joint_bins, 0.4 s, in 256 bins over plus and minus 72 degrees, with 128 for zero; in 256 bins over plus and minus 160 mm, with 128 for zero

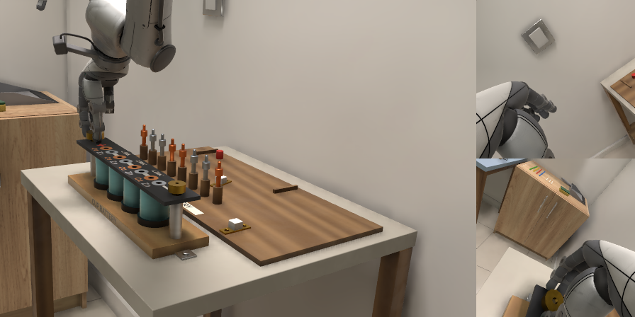R joints 129 46 -131 120 -9 10 121, 470 40 99, 0 -1 -100, 19 98 -1, 27, tips 15 28 134, 26 70 135, 7 72 136, -11 47 60. L joints 78 90 -36 125 91 -92 57, 539 342 305, 0 0 -100, -100 0 0, 104, tips 9 10 133, 25 -112 135, 6 -113 135, -11 -113 131. Torso joints 587. Base. Camera 111 -868 343, 58 76 -28, 81 -59 7

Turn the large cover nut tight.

107 119 152 95 118 194 72 81 128 125 128 128 131 128 128 131 128 128 128 128 128 129 128 128 128 128 128 255 128 128 128 128 128 128 128 128 128 128 128 128 128 128 128 128
